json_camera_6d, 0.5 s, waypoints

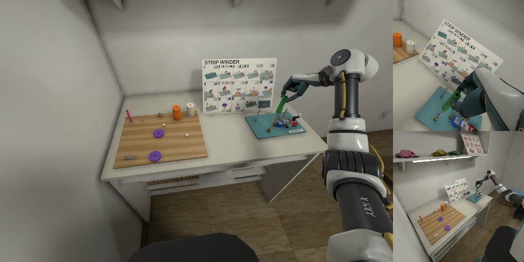R 383 -143 651, -25 63 74, -35 -77 54, 5, tips 17 33 124, 16 63 125, 6 45 63, -10 43 56, -22 42 50. Base. Head -8 43. Camera 598, 0 -69 -72
{"arm": {"position": [0.383, -0.143, 0.651], "rotation": [-0.905, 0.120, -0.408, -0.345, -0.768, 0.540], "gripper": 0.005, "thumb": [0.017, 0.033, 0.124], "index": [0.016, 0.063, 0.125], "middle": [0.006, 0.045, 0.063], "ring": [-0.010, 0.043, 0.056], "little": [-0.022, 0.042, 0.050]}, "base": [0.000, 0.000, 0.000], "head": [-0.141, 0.752]}

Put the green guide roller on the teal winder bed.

{"arm": {"position": [0.384, -0.131, 0.662], "rotation": [-0.905, 0.118, -0.409, -0.346, -0.765, 0.543], "gripper": 0.000, "thumb": [0.017, 0.042, 0.121], "index": [0.017, 0.054, 0.123], "middle": [0.006, 0.045, 0.063], "ring": [-0.010, 0.044, 0.056], "little": [-0.021, 0.042, 0.050]}, "base": [0.000, 0.000, -0.001], "head": [-0.141, 0.752]}
